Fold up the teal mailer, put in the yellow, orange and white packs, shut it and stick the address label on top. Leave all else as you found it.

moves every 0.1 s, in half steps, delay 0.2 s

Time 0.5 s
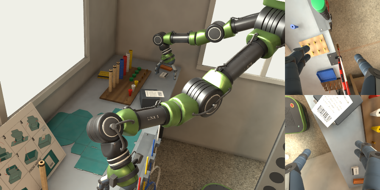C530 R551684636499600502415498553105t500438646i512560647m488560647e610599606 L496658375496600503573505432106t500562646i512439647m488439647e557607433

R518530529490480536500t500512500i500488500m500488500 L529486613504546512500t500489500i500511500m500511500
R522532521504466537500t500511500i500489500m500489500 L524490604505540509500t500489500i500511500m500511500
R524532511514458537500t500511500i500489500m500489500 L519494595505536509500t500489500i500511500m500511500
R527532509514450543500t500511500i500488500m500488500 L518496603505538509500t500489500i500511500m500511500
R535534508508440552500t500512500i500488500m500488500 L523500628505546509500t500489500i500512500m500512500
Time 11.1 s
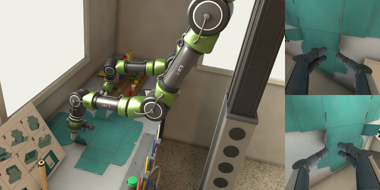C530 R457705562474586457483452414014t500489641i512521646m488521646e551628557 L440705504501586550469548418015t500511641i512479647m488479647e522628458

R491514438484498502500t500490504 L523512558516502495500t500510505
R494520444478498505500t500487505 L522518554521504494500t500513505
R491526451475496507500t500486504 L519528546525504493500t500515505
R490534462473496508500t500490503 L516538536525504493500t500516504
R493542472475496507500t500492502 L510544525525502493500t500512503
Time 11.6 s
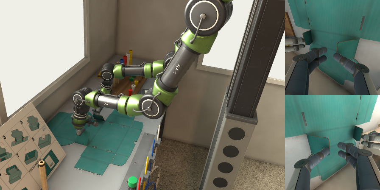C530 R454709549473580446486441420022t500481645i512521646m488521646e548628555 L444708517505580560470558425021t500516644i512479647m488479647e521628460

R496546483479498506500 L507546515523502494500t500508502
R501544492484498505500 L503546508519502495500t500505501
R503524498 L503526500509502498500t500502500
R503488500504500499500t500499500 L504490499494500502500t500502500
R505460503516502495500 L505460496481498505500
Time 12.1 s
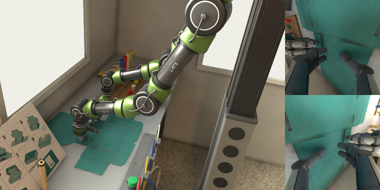C530 R452717545471570435490430429026t500477646i512521646m488521646e543625558 L445717520510570571471570435028t500523646i512479647m488479647e515625461

R506434513527504492500 L500432487473496508500t500503500
R510422525531506491500 L494420474469496509500t500500499
R512422531534506491500t500501500 L493424465469494509500t500499500
R532436546525502493500t500502499 L499440444472496512500t500496500
R562456568509494498500t500503499 L512462416478500517500t500496500
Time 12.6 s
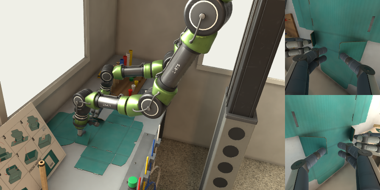C530 R454705549473582449485444418029t500475646i512521646m488521646e550628555 L444705516504582557469556423031t500526646i512479647m488479647e522628460

R593480587498490501500 L529490385484504518500
R610502596494490502500 L538512368491504515500
R616520597 L541528362
R613534597502498499500 L540538358
R606546597507502499500 L536544359502498496500
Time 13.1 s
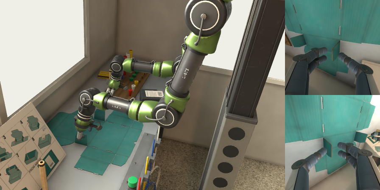C530 R472701567476583450488446416026t500477645i512521646m488521646e565632556 L449703493496588548463543418027t500523646i512479647m488479647e538633450

R599558595513508497500 L533550361504498489500
R583564585516510495500 L528552378506496485500
R560562565516510495500 L522550403506496488500
R535548544515508496500 L516538436504496492500
R517528522 L509522467
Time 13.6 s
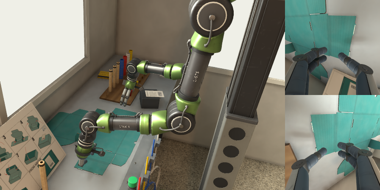C530 R490712585476587456484452414026t500477645i512521646m488521646e575633555 L455712467500586551467548419027t500523646i512479647m488479647e544633446

hold
hold
hold
hold
hold
R501514494 L502514506
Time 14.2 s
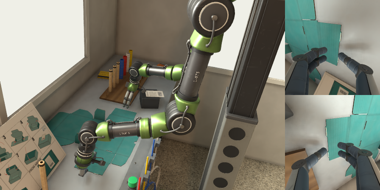C530 R493717589476589461481457412026t500477645i512521646m488521646e575633555 L457716461502586552470550419027t500523646i512479647m488479647e544633446

R501526492 L506526511
R500526487 L507526515
R498516484 L507516518
R498506481 L507504518
R498498481 L508498517
R499490483 L507490515
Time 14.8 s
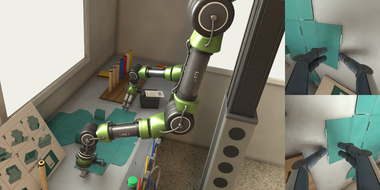C530 R493720587476589461481457412025t500478645i512521646m488521646e575633555 L457720464502586551469549419027t500522646i512479647m488479647e543633446

R498482488 L504482512
R500476490 L505476509t500499499
R498472491t500502500 L505472509t500497499
R498470488t500504500 L506468511
R497466487 L504466515t500494499
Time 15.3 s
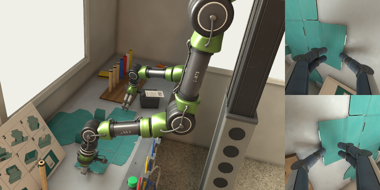C530 R492718584476589462481457412030t500474646i512521646m488521646e576633554 L458717466502586551470549418031t500526646i512479647m488479647e545633446

R495462478t500507498 L506462521t500493498
R493460469t500509498 L510460528t500491498
R492460461t500511497 L513460538t500490498
R488464453t500513497 L516464546t500489498
R485474443t500514497 L519474556t500488498
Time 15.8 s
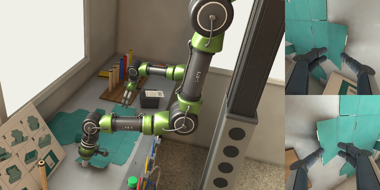C530 R491711582476590463481458411033t500471647i512521646m488521646e578633553 L459710469501586551469548418032t500527646i512479647m488479647e547633446

R483484434t500514497 L521486565503502498500t500489498
R482498430493500501500t500510498 L522498567505502496500
R486500437493500501500t500503500 L521500558t500500501
R496486473t500498502 L512484524t500504502
R508468514t500494502 L503466498500500500500t500506502
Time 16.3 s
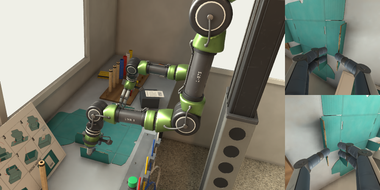C530 R488704570476589462481457412016t500487642i512521646m488521646e580633552 L462704481502586551469549418017t500513643i512479647m488479647e549633446

R523472558485498504500t500492502 L510460525497498502500t500507502
R531494588471496508500 L525470577492498503500t500506501
R531536593465494510500t500495501 L537488624490498503500
R526566584469496509500 L541502641490500503500
R517560553482498507500 L542514646491500502500
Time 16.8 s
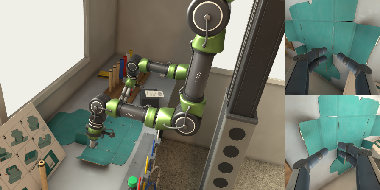C530 R490701577474584452484447417024t500479645i512521646m488521646e578633553 L465699490501587549469547417026t500521646i512479647m488479647e549633446

R510534525 L542522643491500502500
L544530639491498502500
L543536632492498503500
L536542607
R502498499 L525542577496500501500
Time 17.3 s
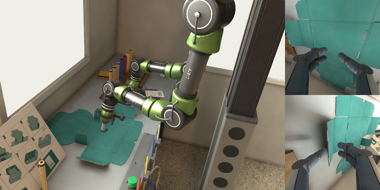C530 R493710586472577442487437423026t500478645i512521646m488521646e575633556 L473702518499591542469540414027t500522645i512479647m488479647e543633452

L514530543
hold
L502504503
hold
hold
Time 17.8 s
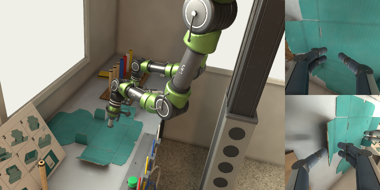C530 R493710586472577443487438423026t500478645i512521646m488521646e575633556 L478710535498592539469536412027t500522645i512479647m488479647e537631462

hold
hold
R497516492t500496500i500505500m500505500 L500524500t500504500i500496500m500496500
R495532484t500487500i500513500m500513500 L500546503t500512500i500488500m500488500
R489534463t500481500i500520500m500520500 L500552503t500519500i500481500m500481500
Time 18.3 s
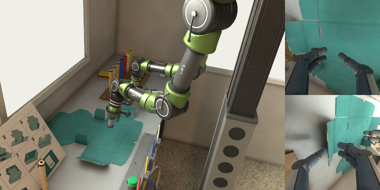C530 R493710585472577443487438423026t500478645i512521646m488521646e574633556 L478710534498592539469537412027t500522645i512479647m488479647e537631463

R484524448 L500540503
R483512437 L502528499
R483504434i500504500m500504500 L503518498
R485500440 L503514498
R487498452 Lt500505501
